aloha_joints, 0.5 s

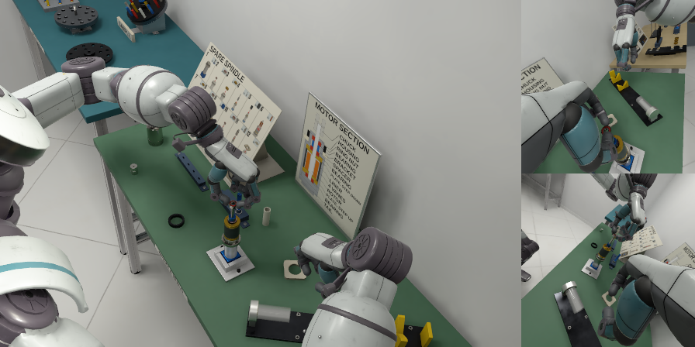R joints 75 55 -27 107 101 -93 -46, 639 -286 218, 0 1 -100, 4 100 1, 12, tips 24 35 133, 26 81 135, 9 55 93. L joints 99 43 -64 126 72 -70 38, 593 -24 231, -14 -17 -97, -72 70 -2, 6, tips 24 -38 133, 27 -74 136, 9 -55 79. Torso joints 390. Base. Camera 162 -707 1143, 42 57 -70, 84 -54 7
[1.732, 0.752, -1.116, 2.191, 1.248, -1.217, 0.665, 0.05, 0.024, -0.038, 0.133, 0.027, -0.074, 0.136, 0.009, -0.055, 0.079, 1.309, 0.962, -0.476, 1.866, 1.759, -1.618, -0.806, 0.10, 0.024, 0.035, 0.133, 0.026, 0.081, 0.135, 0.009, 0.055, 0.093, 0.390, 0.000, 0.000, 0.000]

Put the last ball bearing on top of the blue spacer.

[1.721, 0.753, -1.121, 2.191, 1.237, -1.210, 0.663, 0.00, 0.025, -0.043, 0.131, 0.028, -0.068, 0.133, 0.009, -0.055, 0.079, 1.309, 0.962, -0.476, 1.866, 1.759, -1.618, -0.806, 0.11, 0.024, 0.034, 0.133, 0.026, 0.081, 0.135, 0.009, 0.055, 0.092, 0.390, 0.000, 0.000, 0.000]
